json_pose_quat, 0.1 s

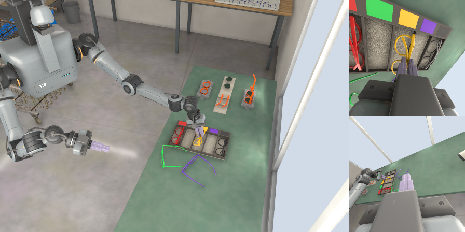R 672 -95 335, 72 62 -31, 53 -79 -31, 0. L 745 440 76, 30 14 -94, 80 49 33, 9. Base. Camera 1397 -456 1262, -50 52 -69, 71 70 2
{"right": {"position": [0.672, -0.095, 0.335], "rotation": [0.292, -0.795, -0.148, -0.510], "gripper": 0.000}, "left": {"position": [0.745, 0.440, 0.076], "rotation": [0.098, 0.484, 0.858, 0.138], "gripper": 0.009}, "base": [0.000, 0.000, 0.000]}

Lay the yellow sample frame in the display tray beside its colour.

{"left": {"position": [0.745, 0.441, 0.071], "gripper": 0.006}}
